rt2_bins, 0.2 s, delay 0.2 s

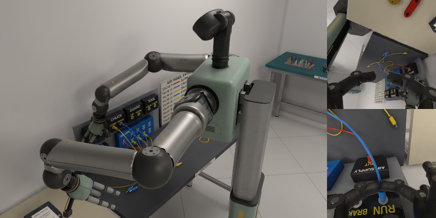R 629 99 219, 25 -5 -97, 33 94 3, 0, tips 0 -10 129, 23 78 145, 0 5 131, -23 78 145. L 346 497 329, 5 -56 -83, 99 10 -1, 17, tips 0 18 129, 23 -103 129, 0 -16 131, -23 -103 129. Base. Camera -224 1082 1077, 38 -79 -47, -90 -43 -2

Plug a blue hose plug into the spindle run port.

0 133 126 129 128 128 128 255 128 127 129 128 134 125 128 130 129 128 134 125 128 128 128 128 128 128 221 128 128 128 128 128 128 128 128 128 128 128 128 128 128 128
